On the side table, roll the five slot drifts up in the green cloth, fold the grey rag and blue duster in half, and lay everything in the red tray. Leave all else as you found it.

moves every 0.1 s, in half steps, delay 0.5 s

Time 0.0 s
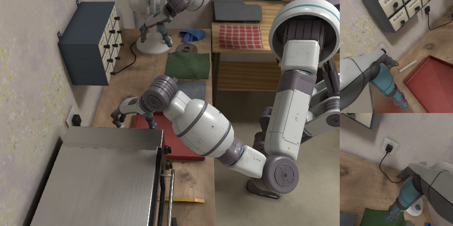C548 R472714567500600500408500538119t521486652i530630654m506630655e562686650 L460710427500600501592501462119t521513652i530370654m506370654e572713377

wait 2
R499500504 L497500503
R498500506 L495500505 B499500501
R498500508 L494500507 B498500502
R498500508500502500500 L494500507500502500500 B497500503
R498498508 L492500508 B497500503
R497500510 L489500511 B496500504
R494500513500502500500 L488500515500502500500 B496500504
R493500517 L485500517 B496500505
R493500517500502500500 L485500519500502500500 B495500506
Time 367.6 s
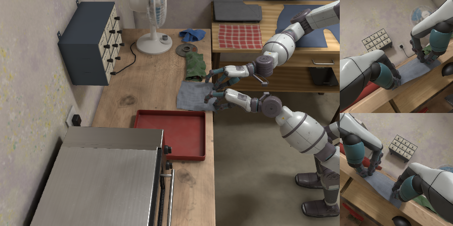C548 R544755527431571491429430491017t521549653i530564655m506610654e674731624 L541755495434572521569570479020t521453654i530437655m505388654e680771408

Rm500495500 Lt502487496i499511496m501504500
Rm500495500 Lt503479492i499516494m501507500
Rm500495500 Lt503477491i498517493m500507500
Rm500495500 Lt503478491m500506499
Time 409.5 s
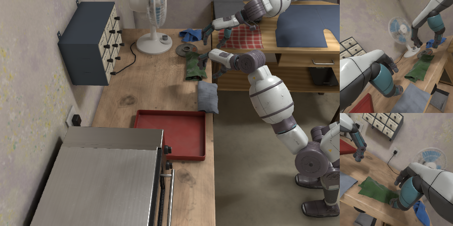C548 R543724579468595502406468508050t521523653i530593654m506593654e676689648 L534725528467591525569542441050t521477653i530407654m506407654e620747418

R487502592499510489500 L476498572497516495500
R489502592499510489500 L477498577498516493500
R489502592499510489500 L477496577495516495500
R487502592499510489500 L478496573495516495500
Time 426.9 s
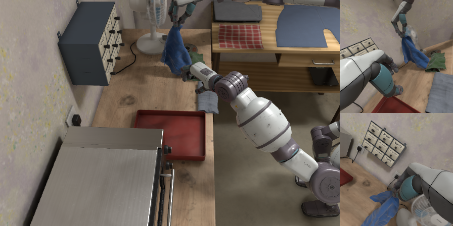C548 R499679552466594498406466491000t522551653i530563655m505559654e624686621 L513710486468587538556550434050t521477653i530407654m506407654e618728377

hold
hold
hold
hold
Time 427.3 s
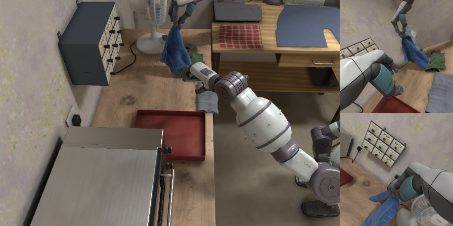C548 R499679552466594498406466491000t522551653i530563655m505559654e624686621 L513710486468587538556550434050t521477653i530407654m506407654e618728377

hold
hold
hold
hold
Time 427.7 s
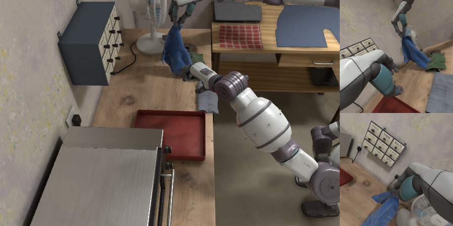C548 R499679552466594498406466491000t522551653i530563655m505559654e624686621 L513710486468587538556550434050t521477653i530407654m506407654e618728377

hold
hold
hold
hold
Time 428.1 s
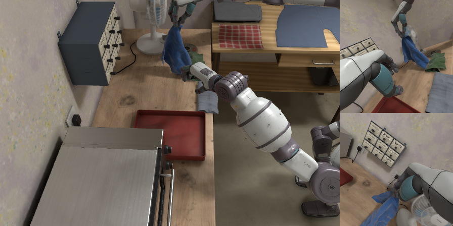C548 R499679552466594498406466491000t522551653i530563655m505559654e624686621 L513710486468587538556550434050t521477653i530407654m506407654e618728377

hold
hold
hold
L495500505503498497500t500497500i500501500m500502500
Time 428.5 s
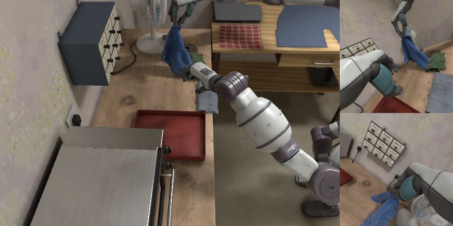C548 R499679552466594498406466491000t522551653i530563655m505559654e624686621 L513710486468587538556550434050t521477653i530407654m506407654e618728377

L491500510504498493500t500496500m500501500
L486498515508498488500t501489499i500505500m500503500
L483498518509496484500t500499500i500502500
L477498523512494478500t500502500
L474498528515492475500
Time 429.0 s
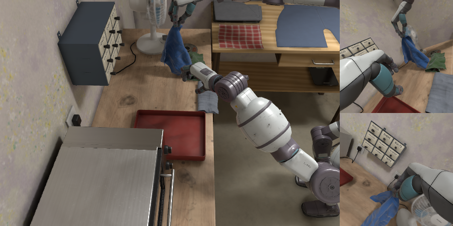C548 R499679552466594498406466491000t522551653i530563655m505559654e624686621 L513710486468587538557550434049t521476653i530407654m506407654e617728377

L471498529516492473500
L471498529514492473500
L471498529514492473500
L471498529516492473500
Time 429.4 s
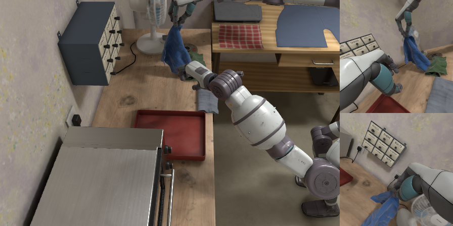C548 R499679552466594498406466491000t522551653i530563655m505559654e624686621 L510710490478587543564546439042t522472653i530410654m506410654e613728383

L471500529516492473500
L473502530516492473500
L473500530513492475500
L473502530513492475500
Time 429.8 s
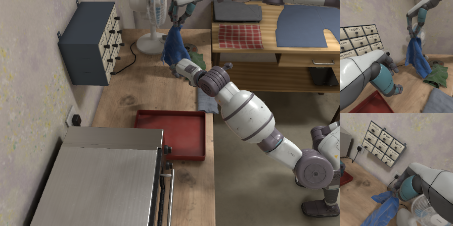C548 R499679552466594498406466491000t522551653i530563655m505559654e624686621 L504710497494585552576538447044t521474653i530410654m506410654e607727392

L473502532516488478500
L470504533520486481500
L470506535521484483500
L469506539521482483500
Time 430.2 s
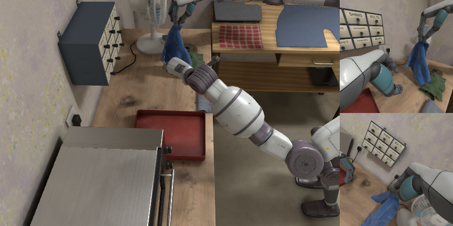C548 R499679552466594498406466491000t521551653i530563655m505559654e624686621 L499710504507579561585527455044t521474653i530410654m506410654e603725401

L469508539521482483500
L471508540521482483500
L471510538519482482500e501508535
L473508538519482484500e498500522
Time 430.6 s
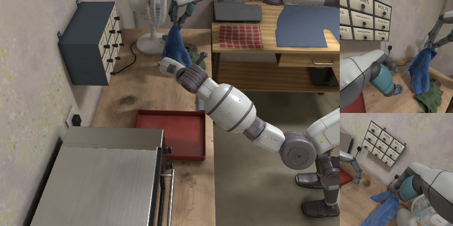C548 R499679552466594498406466491000t521551653i530563655m505559654e624686621 L494710511514568572592518466044t521474653i530410654m506410654e601726410

L477506533518484486500e496494507
L481506526515486490500e494490498
L485506519510490492500e493492496
L488504513508492494500e495494496
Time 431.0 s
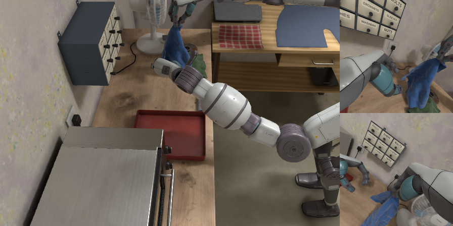C548 R499679552466594498406466491000t521551653i530563655m505559654e624686621 L487711520513555583598508480044t521474653i530410654m506410654e600728419

Le499498498
L497498503
L500500500
hold
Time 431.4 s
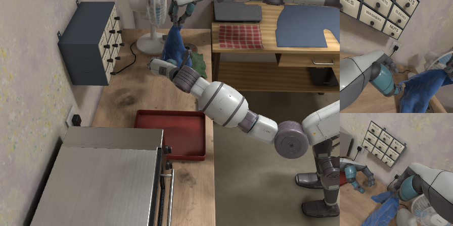C548 R499679552466594498406466491000t521551653i530563655m505559654e625685621 L483712527509544589599502489044t521474653i530410654m506410654e599726420

hold
hold
hold
L498502506t500498500i500501500m500502500
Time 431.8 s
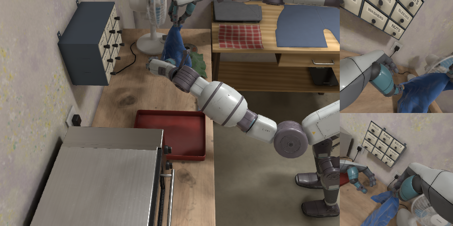C548 R499679552466594498406466491000t521551653i530563655m505559654e625685621 L482712528508543590600500491044t521474653i530410654m506410654e599725420

L499506512t500495500i500504500m500505500
L499510518
L499514520t500496500i500504500m500504500
L498514524i500501500m500501500
L498514524502500499500t500492498i500504499m500503499
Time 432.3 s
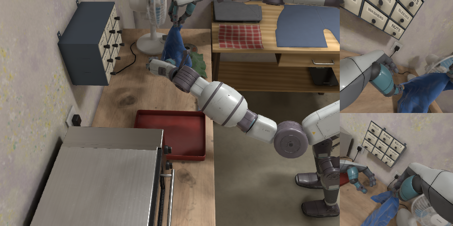C548 R499679552466594498406466491000t521551653i530563655m505559654e625685621 L482712528508543590600500491044t521474653i530410654m506410654e599725420

L498514524t500499500i500501500m500501500
L498514524t500495499i500503500m500502500
L499512525t500503501i500498501m500499501
L499512525i500500501
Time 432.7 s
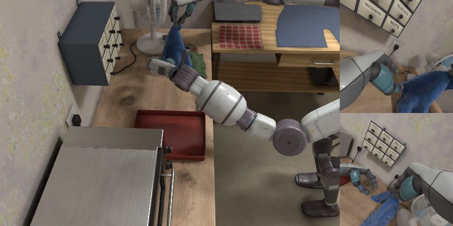C548 R499679552466594498406466491000t521551653i530563655m505559654e625685621 L481715532508543590600500491034t522469653i530415654m506415654e599725423

L501514525m500499500
L501512525t500502500
L502510521
L501508519
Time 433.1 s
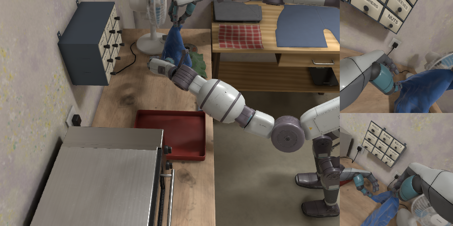C548 R499679552466594498406466491000t521551653i530563655m505559654e625685621 L481717537508542591600500491028t522465652i530417654m506417654e599726428

L501508513
L500506508
L501502504
hold
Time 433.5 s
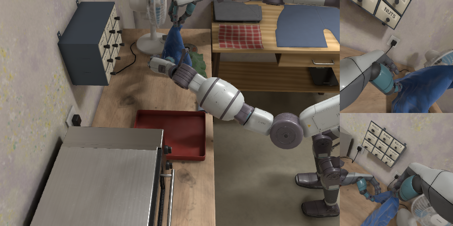C548 R499679552466594498406466491000t521551653i530563655m505559654e625685621 L482720542508542591600500491032t521468653i530416655m506416654e599726431

hold
hold
Lt500497500i500505499m500503500
L500500500498500501500t500496500i500507499m500505500
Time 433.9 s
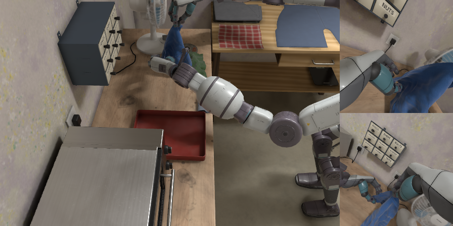C548 R499679552466594498406466491000t521551653i530563655m505559654e625685621 L482721544508542591600500491032t521468653i530416655m506416654e599726433

Lt500496500i500506500m500505500
Lt500496500i500504500m500505500
Lt500497500i500504500m500505500
Lt500497500i500505500m500505500
Lt500496500i500505500m500505500
Lt500496500i500505500m500505500
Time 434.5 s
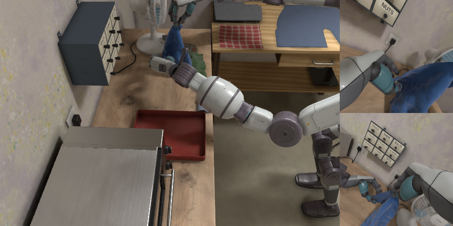C548 R499679552466594498406466491000t521551653i530563655m505559654e625685621 L482721545508543590600500491025t521465653i530422654m506420654e599726433

Lt500496500i500505500m500505500
Lt500496500i500505500m500505500
Lt500496500i500505500m500505500
Lt499496500i500506500m500505500
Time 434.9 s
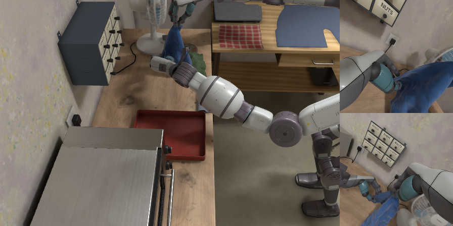C548 R499679552466594498406466491000t521551653i530563655m505559654e625685621 L482721545508543590600500491015t522462653i530427655m506426655e599726433

Lt499496500i500506500m500505500
Lt500496500i500505499m500505500
Lt500494500
Lt500493500
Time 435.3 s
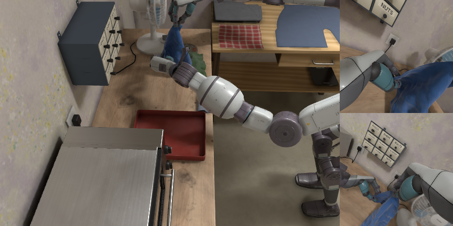C548 R499679552466594498406466491000t521551653i530563655m505559654e625685621 L482721545508543590600500491004t522457653i530433655m506432655e599726433

Lt501493498i499507498m500503499
Lt502484495i499512496m500506498
Lt503477491i499517493m501508496
Lt503474491i499518493m501508496
